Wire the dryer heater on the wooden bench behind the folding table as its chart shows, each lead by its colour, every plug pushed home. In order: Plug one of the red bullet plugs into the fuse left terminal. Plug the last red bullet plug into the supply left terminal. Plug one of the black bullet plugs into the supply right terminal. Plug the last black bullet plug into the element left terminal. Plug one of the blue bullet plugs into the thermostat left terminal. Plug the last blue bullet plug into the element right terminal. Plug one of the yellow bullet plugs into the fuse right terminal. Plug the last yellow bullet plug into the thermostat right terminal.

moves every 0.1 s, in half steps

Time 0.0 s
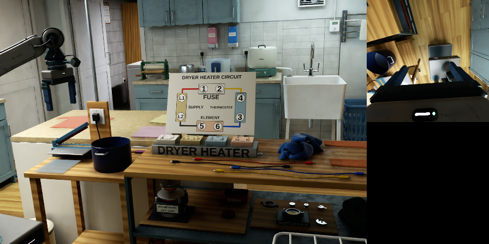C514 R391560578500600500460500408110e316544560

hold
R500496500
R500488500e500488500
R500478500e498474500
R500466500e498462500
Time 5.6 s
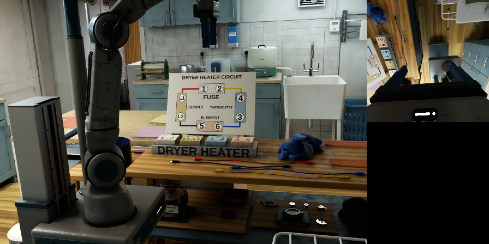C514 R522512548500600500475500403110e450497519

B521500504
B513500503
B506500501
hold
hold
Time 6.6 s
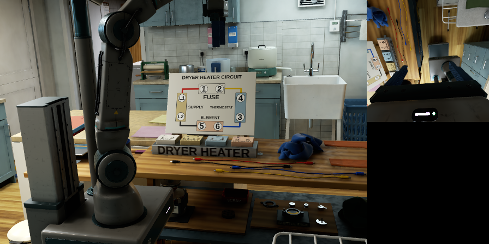C514 R527512548500600500475500403110e456497518

E584579
E588584
E569566
hold
hold
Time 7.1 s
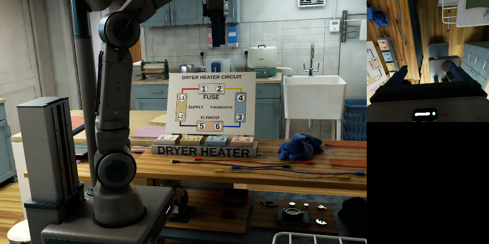C514 R527512548500600500475500403110e456497518

hold
hold
hold
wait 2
R498512509500500503494
R494526521502500507487
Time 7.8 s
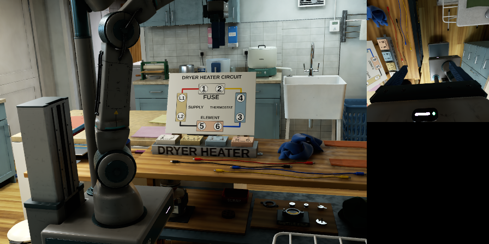C514 R527513548499600500475500403110e456497518

R492546537503500512500
R490564550504500515494
R486584565505500519500
R485596576506500522493
R484604581506500522500
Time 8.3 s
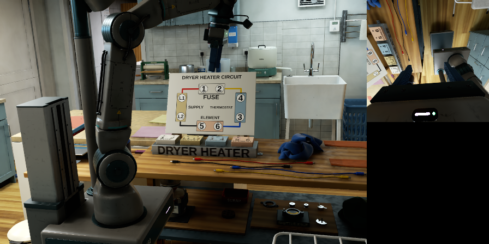C514 R524532563484599504475500403084e458497520

R484608584506500522494
R482608584506500522500
R482606584506500522493
R482606584507500523500
R483606582507500523494
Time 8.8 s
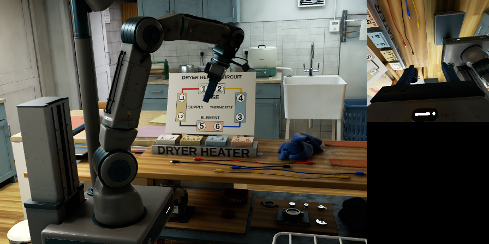C514 R518564588461592509475500403065e470501527

R483606582506500522500
R484608584506500522494
R483608585509500522500
R483606585509500522497
R483606582506500522500
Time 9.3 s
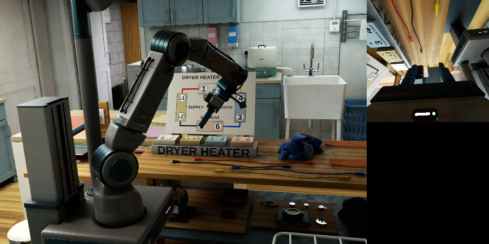C514 R514590608445582514476500403056e490511540

R483606582506500522500
R488598576507502518500
R489586564506502515500
R491572551504500511500
R494562538504500505500
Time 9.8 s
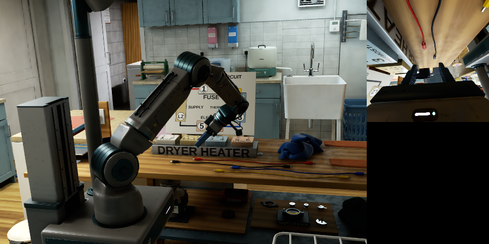C514 R510615626432572516476499403056e505530554

R497546523
R498532509
R500522503
R500514500
R500508500
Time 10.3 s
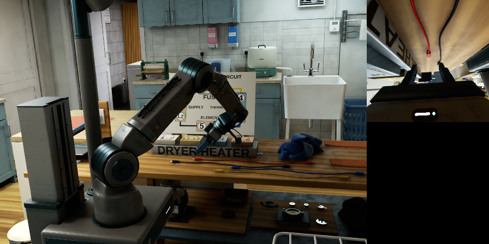C514 R510624630432571517475500403056e508535558

R500506500
R500504500
hold
hold
R498506496499500502470
R498514493
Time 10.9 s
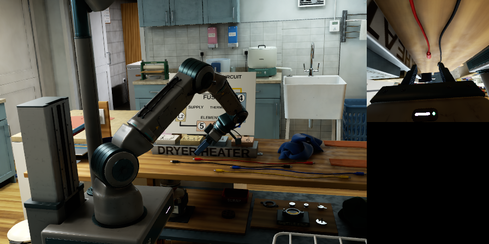C514 R510625630432571517475500403054e508536558

R498518493
R499518494
R500522497
R500524500
R500522500
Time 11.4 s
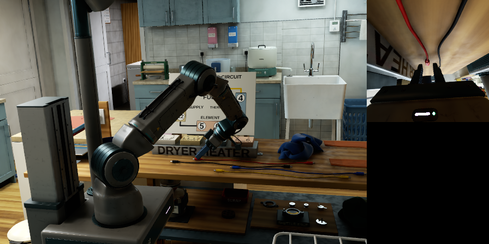C514 R509631629431571517475499403026e510538559

R500516500
R500510500
R500504500502500501474
hold
hold
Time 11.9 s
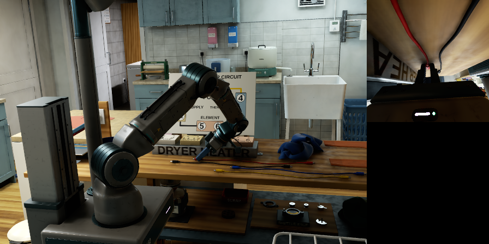C514 R509633629431570518475500403011e511539559

hold
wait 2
R494488495498500499500
R487468490498500493500
R479442484496500479500
R473422479491498466500
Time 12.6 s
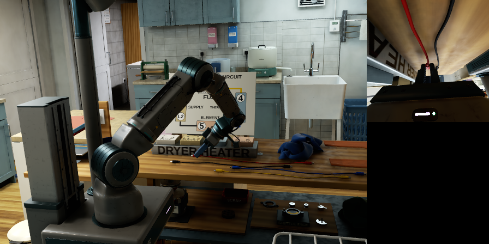C514 R507627627436575517475500403011e505532557

R465402473487492450500
R457390467486486439500
R434390468490478434500
R413404472491470433500
R390436479494466432500
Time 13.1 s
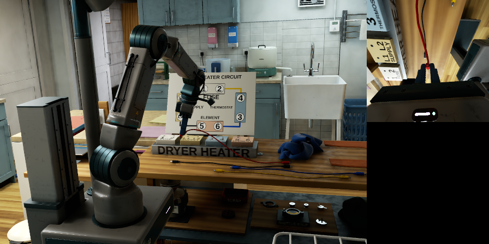C514 R492600620482598502491501400011e469505545

R374466487498466433500
R367480500502466434500
R377484520508466433500
R425484566512464434500
R475484609516464436500
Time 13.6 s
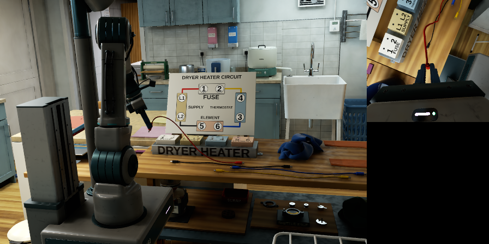C514 R462593624542590510523500403011e448500540

R511486634518466446500
R526486638518466456500
R534488634513464472500
R538498629507464488500
R540526606502464497500
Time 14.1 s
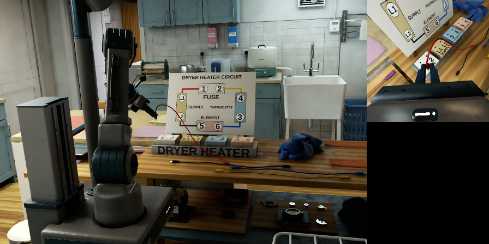C514 R467591659561570537553499415011e449509561

R538554576503466500500
R527566543502472501500
R519564522500478500500
R512552507500486500500
R509538502
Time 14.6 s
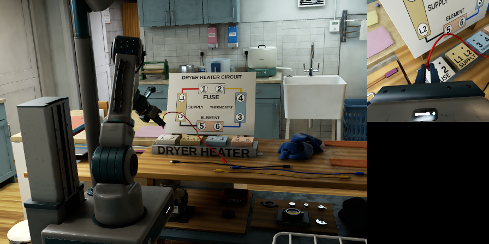C514 R472605671551570550570499429011e453515569

R506522499
R503514500
R501510498
R501508498
hold
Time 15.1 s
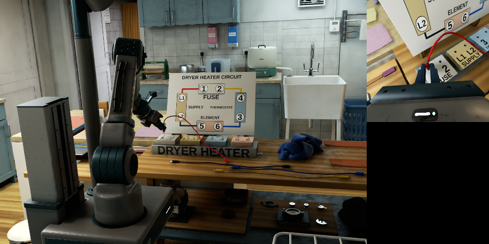C514 R473610671551570551571500430011e453516571

hold
hold
hold
hold
hold
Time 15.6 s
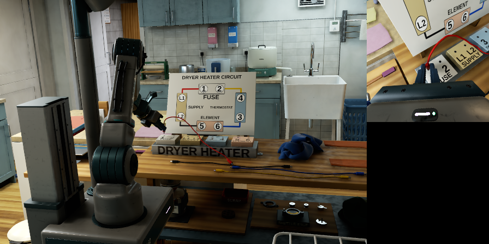C514 R473610671551570551571500430011e453516571

hold
hold
hold
hold
hold
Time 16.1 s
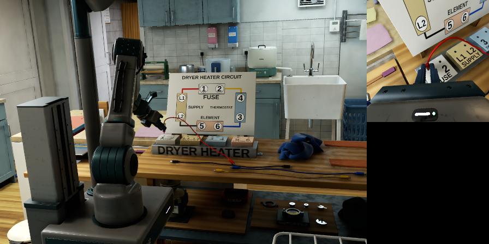C514 R473610671551570551571500430011e453516571

hold
hold
hold
hold
hold
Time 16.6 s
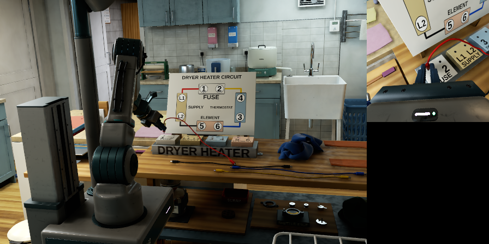C514 R473610671551570551571500430011e453516571

hold
hold
hold
hold
hold
hold
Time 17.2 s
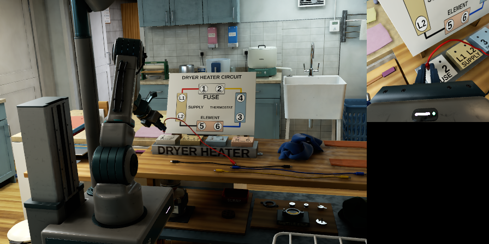C514 R473610671551570551571500430011e453516571

hold
hold
hold
hold
hold
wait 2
